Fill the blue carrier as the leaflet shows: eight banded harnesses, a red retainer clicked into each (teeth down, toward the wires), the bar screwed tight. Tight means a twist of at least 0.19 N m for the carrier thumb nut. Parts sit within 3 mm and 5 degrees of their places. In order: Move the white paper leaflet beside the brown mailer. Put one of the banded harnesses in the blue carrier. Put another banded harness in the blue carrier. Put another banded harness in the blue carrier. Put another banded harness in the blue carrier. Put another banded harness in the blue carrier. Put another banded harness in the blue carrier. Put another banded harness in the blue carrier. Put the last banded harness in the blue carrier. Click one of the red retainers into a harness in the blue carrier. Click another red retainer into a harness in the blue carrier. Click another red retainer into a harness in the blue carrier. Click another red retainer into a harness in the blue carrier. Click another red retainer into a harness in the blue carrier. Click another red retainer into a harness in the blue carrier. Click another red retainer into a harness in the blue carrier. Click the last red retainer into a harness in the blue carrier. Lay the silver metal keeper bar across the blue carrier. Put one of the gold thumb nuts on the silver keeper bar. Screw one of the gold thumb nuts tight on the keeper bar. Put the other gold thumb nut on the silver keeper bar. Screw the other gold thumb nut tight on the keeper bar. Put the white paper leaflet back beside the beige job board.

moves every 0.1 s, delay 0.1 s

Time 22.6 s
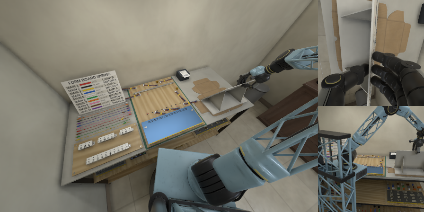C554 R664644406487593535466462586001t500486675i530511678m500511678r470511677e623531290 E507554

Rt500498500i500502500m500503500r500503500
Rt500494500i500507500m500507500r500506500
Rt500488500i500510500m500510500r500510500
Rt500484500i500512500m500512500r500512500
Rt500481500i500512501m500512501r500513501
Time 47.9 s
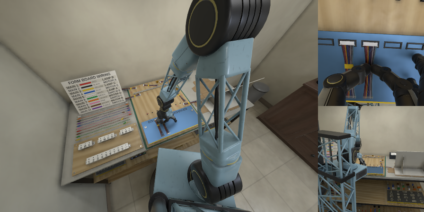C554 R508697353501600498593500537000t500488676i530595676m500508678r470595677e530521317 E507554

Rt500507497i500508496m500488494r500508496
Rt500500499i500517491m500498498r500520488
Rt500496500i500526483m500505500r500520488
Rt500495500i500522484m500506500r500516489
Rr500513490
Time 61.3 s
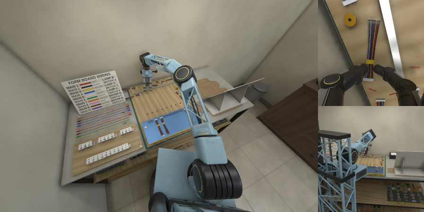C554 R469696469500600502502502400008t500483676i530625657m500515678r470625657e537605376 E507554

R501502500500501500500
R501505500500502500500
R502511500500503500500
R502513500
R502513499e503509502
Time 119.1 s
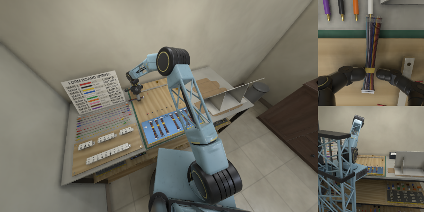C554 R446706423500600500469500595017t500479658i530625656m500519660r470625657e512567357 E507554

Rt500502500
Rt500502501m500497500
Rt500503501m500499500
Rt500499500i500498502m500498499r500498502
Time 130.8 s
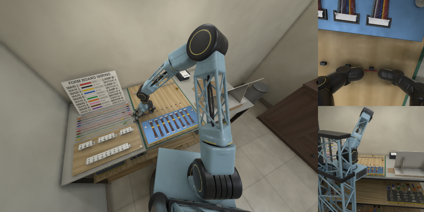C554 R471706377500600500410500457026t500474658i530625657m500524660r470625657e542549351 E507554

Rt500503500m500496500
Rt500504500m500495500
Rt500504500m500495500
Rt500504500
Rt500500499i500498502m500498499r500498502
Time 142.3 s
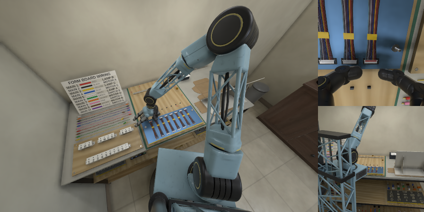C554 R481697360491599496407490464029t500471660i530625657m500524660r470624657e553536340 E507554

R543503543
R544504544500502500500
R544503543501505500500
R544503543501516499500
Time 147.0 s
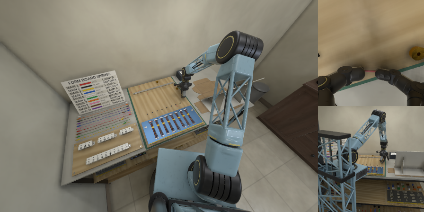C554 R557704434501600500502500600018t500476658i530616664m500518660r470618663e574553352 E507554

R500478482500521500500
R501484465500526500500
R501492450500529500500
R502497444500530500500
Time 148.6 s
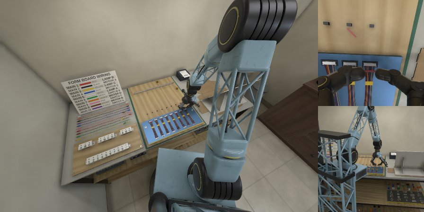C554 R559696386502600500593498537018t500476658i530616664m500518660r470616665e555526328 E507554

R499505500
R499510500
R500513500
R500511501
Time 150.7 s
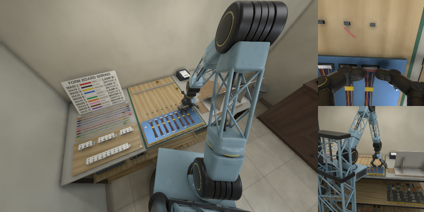C554 R558701386501600501593498537018t500476658i530616664m500518660r470616665e555529332 E507554

hold
Rt500498500m500502500
Rt500496500i500504497m500505500r500504497
Rt500498500i500506496m500505500r500506495
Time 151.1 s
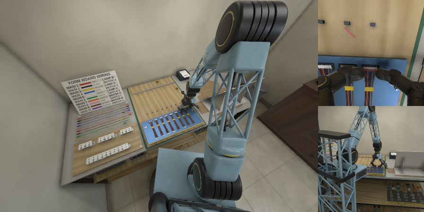C554 R558701386501600501593498537020t500475658i530616664m500519660r470616665e555529332 E507554

Rt500498500
Rt500500499i500503497r500504496
Rt500501500i500502498r500503497
R500499500t500501500i500503497r500503497
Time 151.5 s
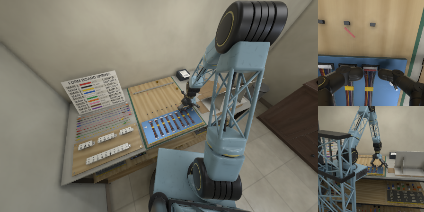C554 R558701386501600501593498537027t500473658i530622659m500524660r470621660e555529332 E507554

R500498500t500500501i500503497
R504497502501500498500i500503497
R510496504502500496500
R515497506502500494500i500503497
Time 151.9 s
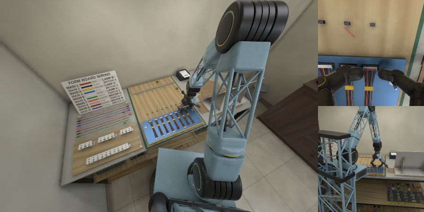C554 R559701386502600501593498537027t500474658i530619662m500524660r470624657e554529331 E507554

R516498507502500494500
R512501506i500503497
R506502503i500503497
R502504500i500503497
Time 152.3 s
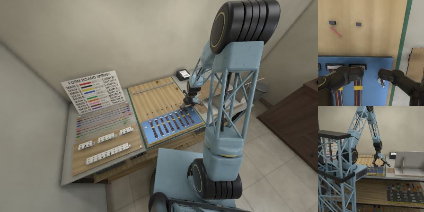C554 R565700388509600503593491537027t500474658i530618663m500524660r470624657e550529332 E507554

R500505500
R499506500i500505496
R500508500i500506495
R501509500i500505496
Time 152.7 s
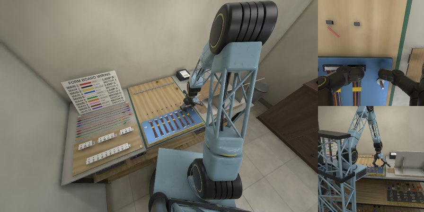C554 R565701389509600503593491537026t500475657i530616664m500524660r470624657e551529333 E507554

R502510500i500505496
R502509500t500497504i500505496
Rt500496505i500505496
R501508500500501498500t500495506
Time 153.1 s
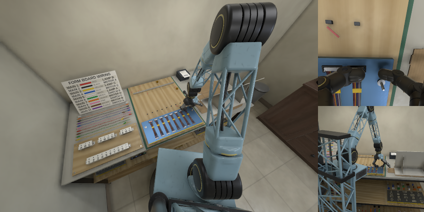C554 R565702389508600503593491537024t500477654i530622660m500524660r470624657e551530334 E507554

Rt500494507
Ri500502498
Rt500493508
R501504500t500492508
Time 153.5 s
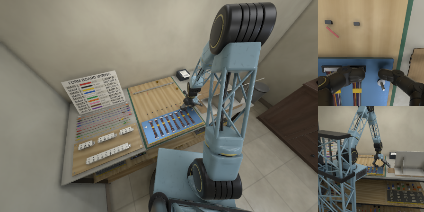C554 R565702389508600503593491536024t500477654i530623659m500524660r470624657e551530334 E507554

R501499501t500492509
R500495500t500492508e497496496
R499492502t500492506e497495494
R496490510
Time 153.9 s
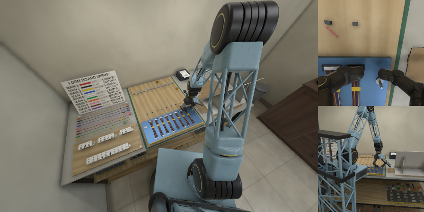C554 R565700389509600503593491536027t500473660i530623659m500524660r470624657e551529332 E507554

R492490522500501500500t500498500
R488494538500502501500t500504496
R485500550499502502500t500505495
R483503557499502502500
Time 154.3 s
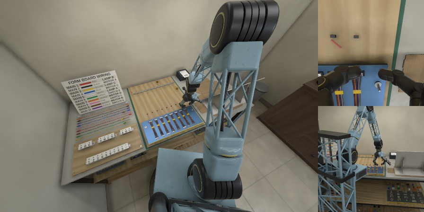C554 R563697397509600503593491535032t500469662i530623659m500524660r470624657e550530333 E507554

R482503558499502502500t500503498
R482502558500502502500
R481502559500502502500
R482503558500502502500
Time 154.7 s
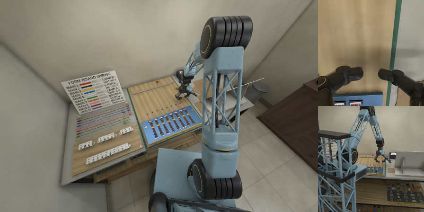C554 R556698420506600501595494532027t500473658i530623659m500524660r470624657e548540344 E507554

R482503558501502502500e499533527
R483503558501502502500
R484503558501502502500
R483504554500502502500
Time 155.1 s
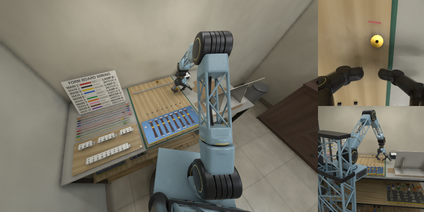C554 R549699443504600500596496529027t500474658i530623659m500524660r470624657e547554355 E507554

R485507548500502502500
R491510532501502502500
R496513517501502502500
R499509505
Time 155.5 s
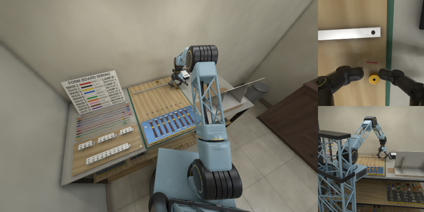C554 R543702462502600499596499527027t500474658i530623659m500524660r470624657e545569365 E507554

hold
hold
hold
hold
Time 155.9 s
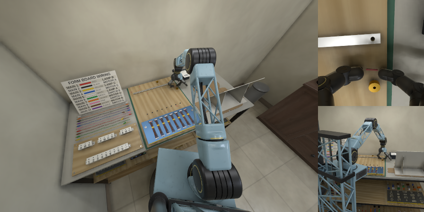C554 R542704464500600500597500526027t500474658i530623659m500524660r470624657e546572366 E507554

R501502500
R502503500500501500500
R503505500
R502505500
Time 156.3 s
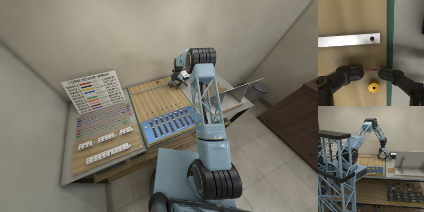C554 R543705464500600500597500525027t500474658i530623659m500524660r470624657e546572366 E507554

hold
hold
Rt500501500i500502498m500498500
Rt500504500m500495500
hold
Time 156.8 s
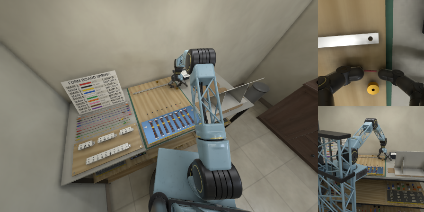C554 R543706464500600500597500525026t500474658i530623659m500524660r470624657e546573367 E507554

R501501500t500504500m500496500
Rt500499500m500499500
Rt500500499i500501499m500498499r500498502
Ri500499501r500497503
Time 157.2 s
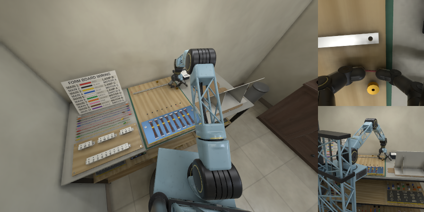C554 R543706464500600500597500525019t500477658i530622659m500519660r470624657e546573367 E507554

Ri500499501r500496504
Rt500501500i500499501r500495505
Rr500494504
Ri500499501r500497502
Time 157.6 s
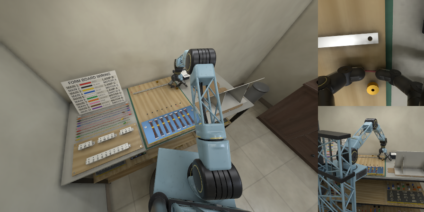C554 R543706464500600500597500525019t500477657i530621661m500519659r470621661e546573367 E507554

R500498500r500498501
R500496500
R500492500
R500488499m500498500r500499501
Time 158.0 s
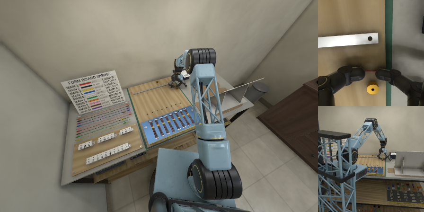C554 R543705464500600500597500525019t500477658i530620661m500519659r470616664e546572367 E507554

R500481494
R499478487500499500500
R497482470500498500500
R496490454500498500500
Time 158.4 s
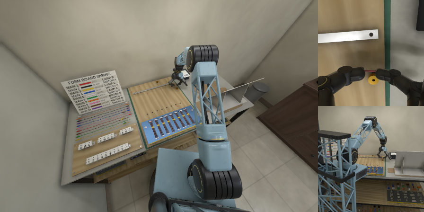C554 R543699461500600500597500525019t500477658i530620661m500518660r470616664e546567363 E507554

R496496443500498499500
R496497441500498499500
R495499440499498500500e500464473
R495499441499498500500e502468474
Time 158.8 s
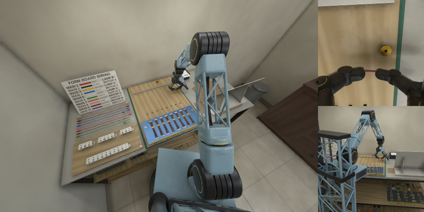C554 R542696441501600501596499528018t500477658i530620661m500518660r470615664e544550353 E507554

R496499441499498500500
R495499441499497500500
R495499441
R496500441499498499500
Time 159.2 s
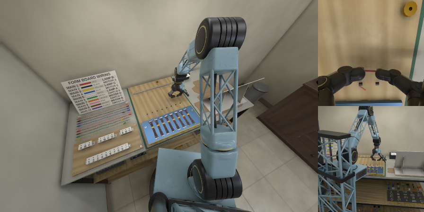C554 R539696417501600501595499531018t500477658i530620661m500518660r470615664e544538342 E507554

R496500441499498499500
R495499441499497500500
R497499445499498500500
R497500451499498500500
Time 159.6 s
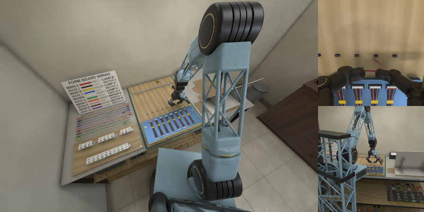C554 R537696393501600501594498534018t500477658i530620661m500518660r470615664e543528331 E507554

R497503465
R498505478499498500500
R500504491
hold
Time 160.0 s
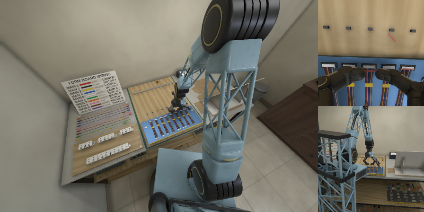C554 R536696378501600501593498536018t500477658i530620661m500518660r470615664e541524325 E507554

R500500500
hold
hold
R500504500
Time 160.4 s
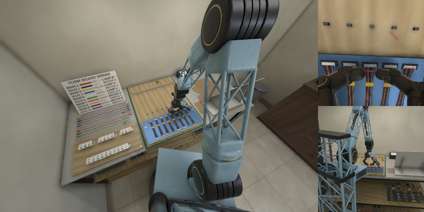C554 R536697377501600500593499537018t500477658i530620661m500518660r470615664e541524325 E507554

R501508500
R501511500500499500500
R501510500
hold
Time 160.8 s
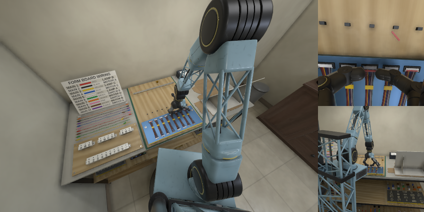C554 R536700377501600500593499537018t500477658i530620661m500518660r470615664e541526327 E507554

hold
hold
hold
hold
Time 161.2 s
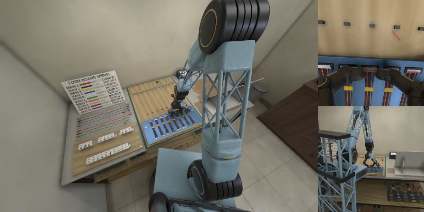C554 R536701377501600500593499538018t500477658i530620661m500518660r470615664e541527328 E507554

hold
R500500500t500499500m500499500
Rm500501500
hold
Rt500497500i500501499m500504500r500503498
Ri500503497m500505500r500506496
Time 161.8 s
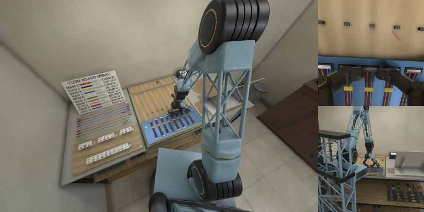C554 R536701377501600500593499538020t500476658i530620661m500519660r470615664e541527328 E507554

Rt500498500i500504496r500506495
Rr500505496
Rr500505496
Rr500505496
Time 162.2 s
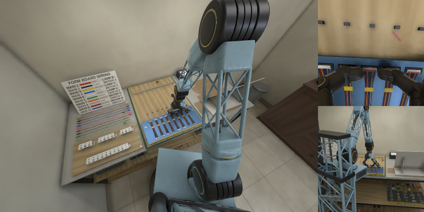C554 R536701377501600500593499538026t500474658i530619662m500523660r470620661e541527328 E507554

hold
R500498500
R503497502501499498500r500501499
R509495505502496495500
